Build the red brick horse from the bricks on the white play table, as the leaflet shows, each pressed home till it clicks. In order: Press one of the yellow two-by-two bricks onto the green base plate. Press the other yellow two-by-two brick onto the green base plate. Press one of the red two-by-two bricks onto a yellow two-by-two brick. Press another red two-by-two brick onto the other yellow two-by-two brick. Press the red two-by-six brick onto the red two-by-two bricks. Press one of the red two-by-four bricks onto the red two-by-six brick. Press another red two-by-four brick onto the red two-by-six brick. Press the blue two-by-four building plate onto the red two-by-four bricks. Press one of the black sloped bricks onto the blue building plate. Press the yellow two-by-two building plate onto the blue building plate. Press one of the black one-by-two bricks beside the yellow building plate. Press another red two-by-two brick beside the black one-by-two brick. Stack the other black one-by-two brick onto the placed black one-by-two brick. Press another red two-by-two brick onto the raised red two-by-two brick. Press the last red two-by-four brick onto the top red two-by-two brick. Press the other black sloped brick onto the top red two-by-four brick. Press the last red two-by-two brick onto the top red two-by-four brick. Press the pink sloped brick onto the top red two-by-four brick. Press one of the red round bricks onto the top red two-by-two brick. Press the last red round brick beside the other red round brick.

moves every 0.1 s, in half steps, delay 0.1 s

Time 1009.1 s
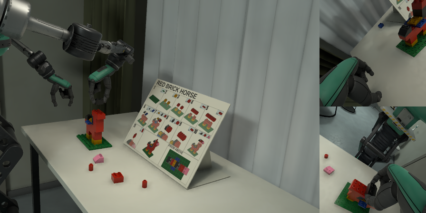C516 R444590572500600499413499450015t515525624i516566625m507545563r490542556l478542551e441528511 L396608621500600500405500469028t515483624i515423625m507456574r490460566l479461560e303517636

hold
R491520506502502500500
R484536509502504500500
R486532509
R493516504
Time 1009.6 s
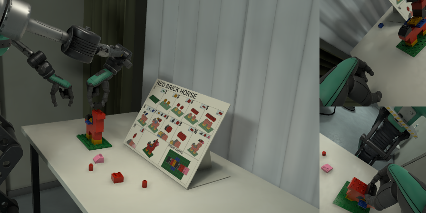C516 R442595573500600500413500452015t515525624i516566625m507545563r490542556l478542551e440530512 L396608621500600500405500469028t515483624i515423625m507456574r490460566l479461560e303517636

R496508503
R498506500
hold
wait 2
R500506500
R500508500
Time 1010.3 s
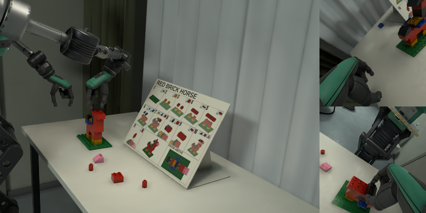C516 R441596574500600500413500451015t515525624i516566625m507545563r490542556l478542551e439531513 L396608621500600500405500469028t515483624i515423625m507456574r490460566l479461560e303517636

R500512500
R500516500
Re497498505
hold
hold
